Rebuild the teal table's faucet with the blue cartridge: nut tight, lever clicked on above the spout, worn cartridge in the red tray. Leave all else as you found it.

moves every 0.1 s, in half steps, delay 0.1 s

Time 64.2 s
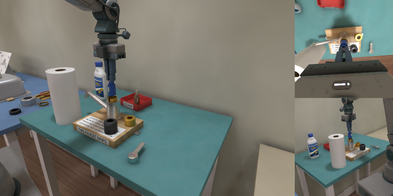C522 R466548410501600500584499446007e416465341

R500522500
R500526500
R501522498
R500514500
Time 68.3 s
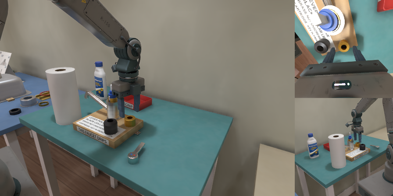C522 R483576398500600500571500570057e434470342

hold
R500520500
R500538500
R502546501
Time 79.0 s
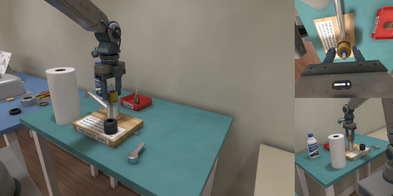C522 R466564410500600500550500586056e423467343

R501500498502386501500
R500500500500390500500
R502500501500406500500
R501500498500428500500
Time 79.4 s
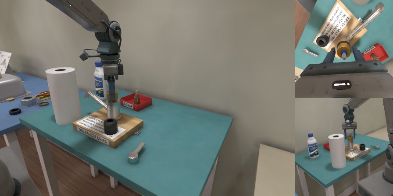C522 R466564410500600500470500596056e425468341

R498500499500460500500
R500500500500486500500
R500500500
hold
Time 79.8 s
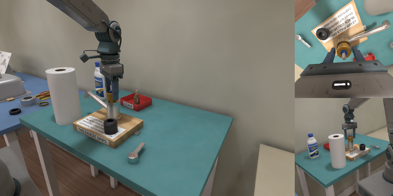C522 R466564410499600500447500585056e426468341

R500500500500502500460
R500500500500500500460
R500500500500500500460
R500500500500500500490
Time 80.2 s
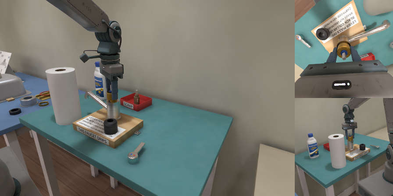C522 R466564410499600500447500585041e426468341

R500500500500504500490
R500500500500528500490
R500500500500558500500
R500500500500584500500
R501500498500602500500
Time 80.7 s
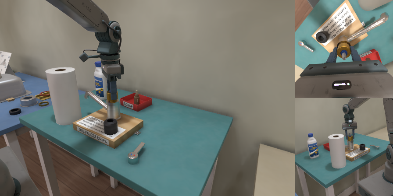C522 R466564410499600500467500594041e426468341

R501500498500612500500
R501500498500614500500
R501500498500614500500
R501500498500614500500
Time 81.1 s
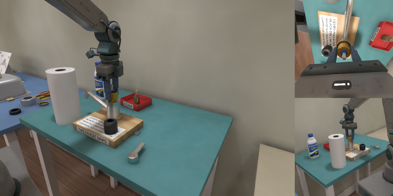C522 R466564410500600501545500589041e423467342

R499500497499614502500
R499500497499612502500
R499500497499612502500
R499500497499614502500
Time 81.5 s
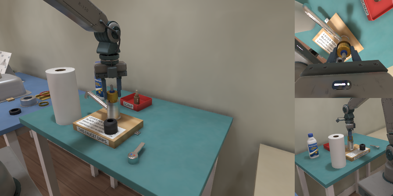C522 R466564410501600500597499526041e421467344

R499500497499614502500
R499500497499614502500
R499500497501614503500
R499500497501614503500
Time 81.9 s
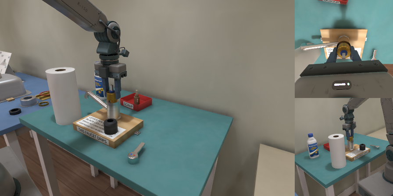C522 R467564410501600500583499444041e420467345

R497500497501612503500
R497500497501612503500
R497500497501614503500
R497500497501614503500
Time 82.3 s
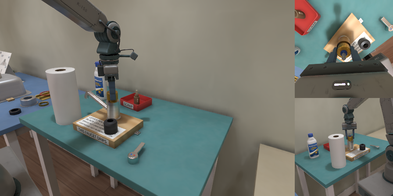C522 R467565410501600499513499401041e419467346

R496500499501614503500
R496500499501614503500
R498500499502612501500
R498500499502612501500
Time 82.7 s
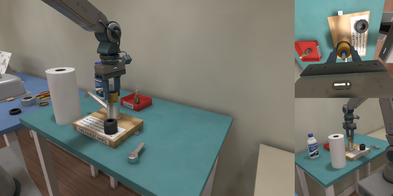C522 R467565410500600499434499425041e418467347

R498500499502614501500
R498500499502610501500
R498500499502594501500
R498500499502574501500
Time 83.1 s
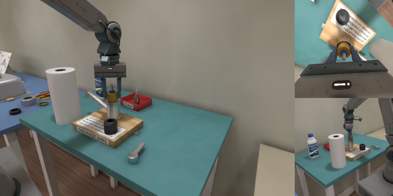C522 R466565410500600499400500498041e416467348

R498500499502542501500
hold
hold
R498500499502500501514
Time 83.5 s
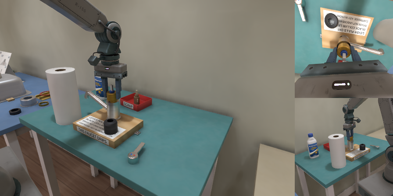C522 R466565410500600499406500533041e416467349

hold
hold
hold
R500500500500494500500
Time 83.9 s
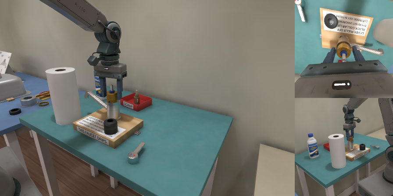C522 R466565409500600500406500533055e416467348

R500500500500470500500
R500500500500442500500
R502500501501416498500
R500500500501398498500
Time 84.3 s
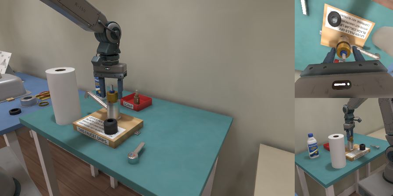C522 R466565409500600500401500511055e416467348

R500500500500388500500
R500500500500386500500
R503500499500388500500
R501500498500388500500
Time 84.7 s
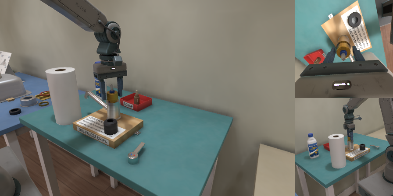C522 R466565410500600499423500436055e417467347

R500500500500386500500
R500500500500386500500
R500498500500388500500e512500490
R500500500500388500500
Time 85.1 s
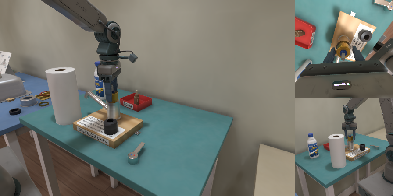C522 R466565409500600499497499400055e418467347

R502500501502386501500
R499500502502386501500
R500500500501388498500
R501500498501388498500
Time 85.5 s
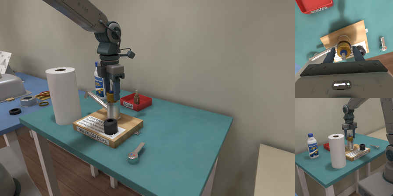C522 R466565410500600500573500431055e420467345

R500500500500386500500
R500500500500386500500
R500500500500386500500
R500500500501388498500
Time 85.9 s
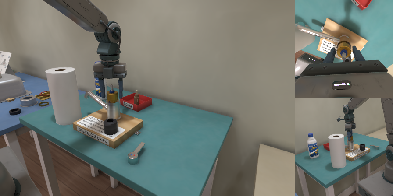C522 R466565410500600500600500509055e422467344

R500500500501388498500
R500500500500388500500
R500498500500386500500
R500500500500386500500
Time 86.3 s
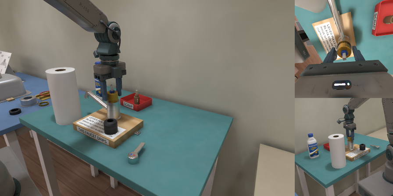C522 R466565410500600500559500581055e423467343

R500500500500386500500
R500500500500390500500
R500500500502406501500
R500500500502428501500
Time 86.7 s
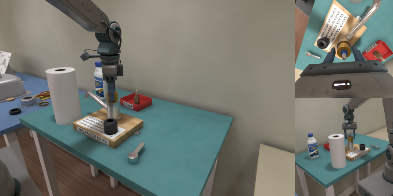C522 R466565410500600500479500598055e425468342

R500500500500460500500
hold
R500500500500498500500
hold
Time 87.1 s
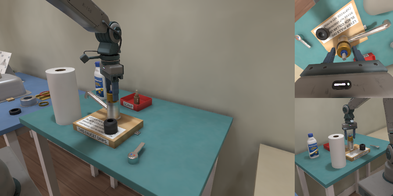C522 R466565410499600500447500585055e426468341

hold
R498500499500500500460
R498500499500500500460
R500500500500500500460
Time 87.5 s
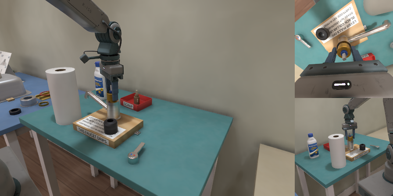C522 R466565410499600500447500585041e426468341

R500500500500502500490
R500500500500506500490
R500500500500524500490
R500500500500548500500
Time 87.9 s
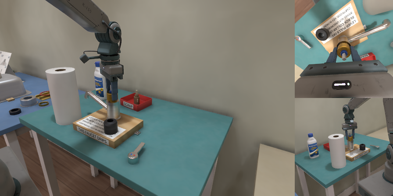C522 R466565410499600500450500587041e426468341

R500500500500572500500
R501500498500590500500
R501500498500596500500
R501500498500598500500
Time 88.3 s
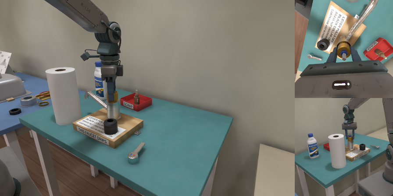C522 R466565410500600500505500600041e425467342

R501500498500598500500
R501500498500598500500
R501500498499598502500
R501500498499598502500
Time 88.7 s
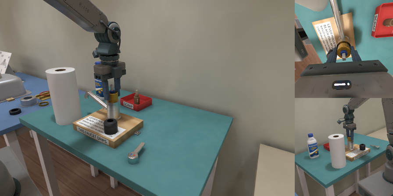C522 R466565410500600501571499571041e423467343

R499500497499598502500
R499500497499598502500
R499500497499596502500
R499500497499596502500
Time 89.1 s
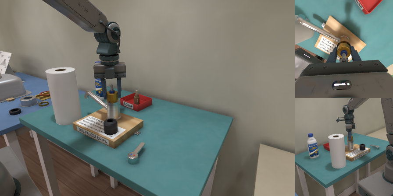C522 R466565410501600500600499505041e421467344

R499500497499598502500
R499500497501598503500
R499500497501598503500
R497500497501598503500
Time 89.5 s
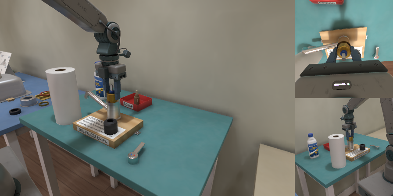C522 R467565410501600500578499438041e420467345

R497500497501598503500
R497500497501598503500
R497500497501598503500
R497500497501598503500
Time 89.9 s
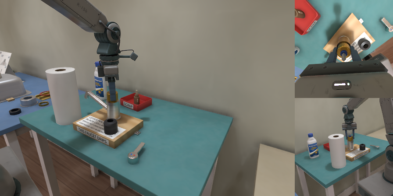C522 R467565410501600499516499401041e419467346

R496500499501598503500
R496500499503598503500
R496500499504598501500
R496500499502596501500
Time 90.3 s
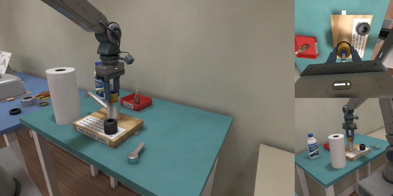C522 R467565410500600499446499416041e418467347

R498500499502596501500
R498500499502596501500
R498500499502582501500
R498500499502562501500
